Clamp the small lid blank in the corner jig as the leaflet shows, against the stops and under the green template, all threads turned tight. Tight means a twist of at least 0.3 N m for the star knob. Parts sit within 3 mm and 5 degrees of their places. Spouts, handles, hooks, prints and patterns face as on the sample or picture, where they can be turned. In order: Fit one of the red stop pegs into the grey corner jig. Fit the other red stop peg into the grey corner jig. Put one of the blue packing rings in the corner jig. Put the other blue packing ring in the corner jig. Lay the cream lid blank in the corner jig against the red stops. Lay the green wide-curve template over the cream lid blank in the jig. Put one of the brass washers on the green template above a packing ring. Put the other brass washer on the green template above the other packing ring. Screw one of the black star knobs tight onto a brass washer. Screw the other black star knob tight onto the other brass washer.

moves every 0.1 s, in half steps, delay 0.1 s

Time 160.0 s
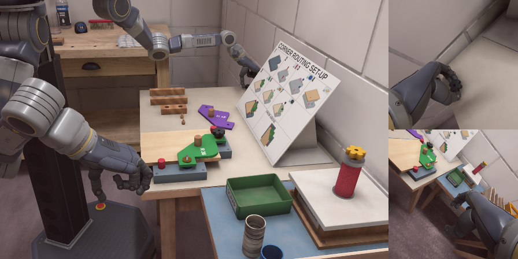C529 R466606379500600500592500540056t514512624i524582625m506583625r490540566l478539559e395601400 L564638604500600500400500500031t515478624i524431626m506433625r490460562l479461556e462594598

L488462490r500500497l500500498e492494512
L465464467e472510507
L443476443r500499497l500500498e454532495
L430484429500498500500e446542485
L426486428t502488498i498508498m500505499l500499498
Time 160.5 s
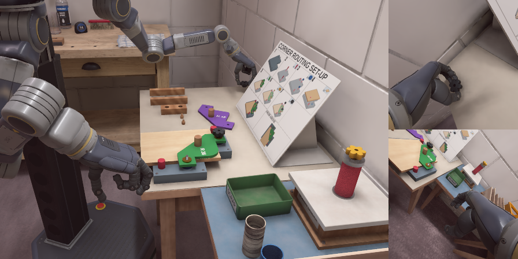C529 R466606379500600500592500540056t514512624i524582625m506583625r490540566l478539559e395601400 L556631595500600500400500500031t515478624i524432626m506433625r491460558l479461553e455597598

R498498500 L428486426500498500500t502486497i498509498m500505498r499499498
L430488423l500499499
L434488419498498502500r499499499l500499499
L438488417r500498499e471528465
L444488413500498502500l500499500e479522466
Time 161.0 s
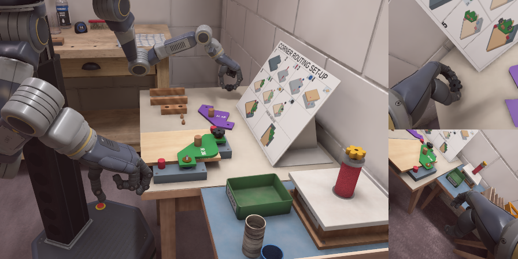C529 R466606379500600500592500540056t514512624i524582625m506583625r490540566l478539559e395601399 L537628574501600500400501497030t515478624i524432626m506433625r490458556l478459551e442609589

L450488411500498502500e487520464
L454486407500498500500e497518466
L458486407500496500500e507514472
L462486405e519508476
L466486405498498502500e530502481
